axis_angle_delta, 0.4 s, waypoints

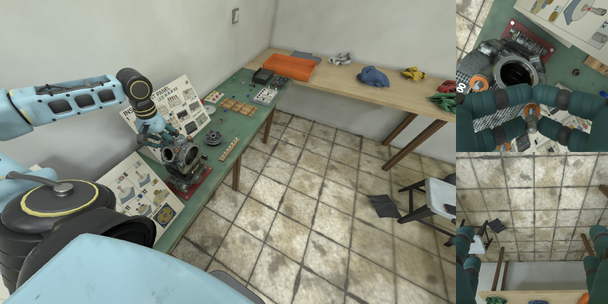R 419 -340 1137, 34 0 -94, 0 100 0, 112, tips 19 -66 131, 19 66 131, -19 66 131, -19 -66 131. L 343 453 1037, 0 0 -100, -55 84 0, 0, tips 19 7 108, 19 -7 108, -19 -13 109, -19 13 109. Base. Head 31 49. Camera 119 41 1465, 56 34 -75, 52 -85 0

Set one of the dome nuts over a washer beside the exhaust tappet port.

right position: 0.0 0.0 0.0; thumb: 0.0 0.0 0.0; index: 0.0 0.0 0.0; middle: 0.0 0.0 0.0; ring: 0.0 0.0 0.0
left position: -0.1 0.4 -0.9; rotation: -0.01 0.01 -1.00 11.5; thumb: 0.0 0.0 -0.1; index: 0.0 0.1 -0.1; middle: 0.0 0.3 -0.2; ring: 0.0 -0.3 -0.2
